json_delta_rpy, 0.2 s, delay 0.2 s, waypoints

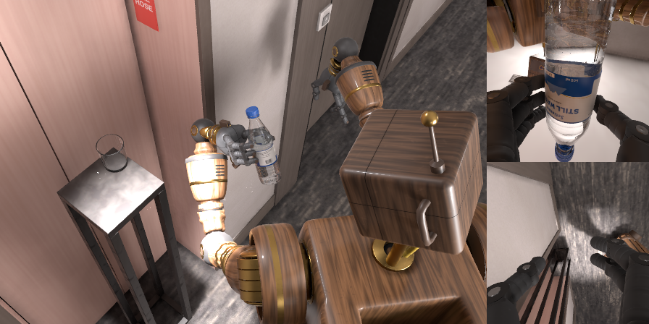R 761 -91 1191, 6 9 -99, -76 -65 -10, 56, tips 0 -38 145, 23 36 147, 0 36 147, -23 100 131. L 432 195 1393, -67 -59 45, 63 -77 -6, 52, tips 0 37 144, 23 -32 146, 0 -33 146, -23 -33 147. Camera -301 346 2295, 60 -9 -79, -13 -99 2

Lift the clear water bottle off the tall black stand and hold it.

{"right": {"position": {"x": 1.1, "y": -1.5, "z": 0.1}, "thumb": {"thumb_x": 0.0, "thumb_y": -0.5, "thumb_z": -0.5}, "index": {"index_x": 0.0, "index_y": -0.8, "index_z": -0.1}, "middle": {"middle_x": 0.0, "middle_y": -0.8, "middle_z": -0.1}, "ring": {"ring_x": 0.0, "ring_y": 3.0, "ring_z": -2.9}}, "left": {"position": {"x": 64.2, "y": -53.0, "z": -65.1}, "rotation": {"roll": 4.0, "pitch": -1.9, "yaw": 17.2}, "grip": 0.29, "thumb": {"thumb_x": 0.0, "thumb_y": -19.9, "thumb_z": -4.0}, "index": {"index_x": 0.0, "index_y": 11.6, "index_z": -2.0}, "middle": {"middle_x": 0.0, "middle_y": 11.6, "middle_z": -2.1}, "ring": {"ring_x": 0.0, "ring_y": 9.8, "ring_z": -1.6}}}
